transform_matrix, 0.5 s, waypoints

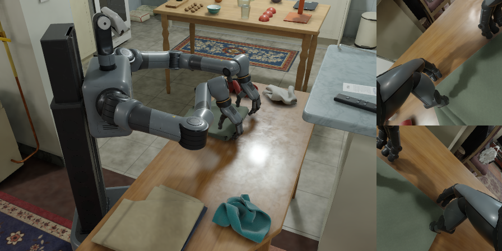R 543 -42 757, -25 13 -96, 82 -49 -28, 54, tips 17 12 124, 27 82 125, 6 82 125, -16 82 121. L 659 123 758, -21 16 -96, -76 59 27, 53, tips 17 -12 124, 27 -82 125, 6 -82 125, -16 -82 121. Base. Camera 230 -1277 1657, 9 82 -57, 99 -12 -1
right matrix: 0.512 0.822 -0.249 0.543 0.859 -0.495 0.133 -0.042 -0.014 -0.281 -0.959 0.757; gripper: 0.054; thumb: 0.017 0.012 0.124; index: 0.027 0.082 0.125; middle: 0.006 0.082 0.125; ring: -0.016 0.082 0.121
left matrix: -0.613 -0.761 -0.213 0.659 -0.790 0.591 0.163 0.123 0.001 0.268 -0.963 0.758; gripper: 0.053; thumb: 0.017 -0.012 0.124; index: 0.027 -0.082 0.125; middle: 0.006 -0.082 0.125; ring: -0.016 -0.082 0.121
base: 0.000 0.000 0.000

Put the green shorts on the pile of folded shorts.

right matrix: 0.513 0.822 -0.247 0.545 0.859 -0.495 0.134 -0.044 -0.012 -0.280 -0.960 0.742; index: 0.027 0.083 0.125; middle: 0.006 0.081 0.125
left matrix: -0.613 -0.759 -0.218 0.660 -0.790 0.590 0.166 0.123 0.003 0.274 -0.962 0.742; gripper: 0.054
